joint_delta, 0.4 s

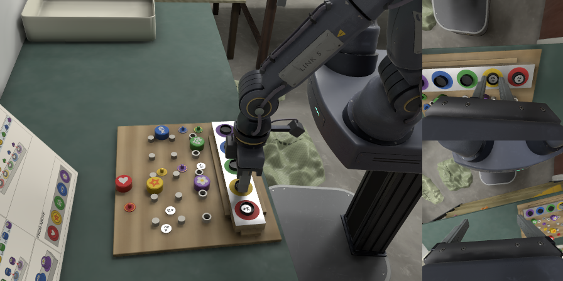R joints -14 7 28 107 -18 81 46, 312 -85 306, 0 0 -100, 0 100 0, 110. L joints 8 27 -12 115 -24 35 3, 388 321 54, 0 0 -100, -3 100 0, 27. Torso joints 528. Base. Camera 491 890 679, -4 -74 -67, -100 -2 7

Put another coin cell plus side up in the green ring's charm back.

L496477506486506536488500 B500500500
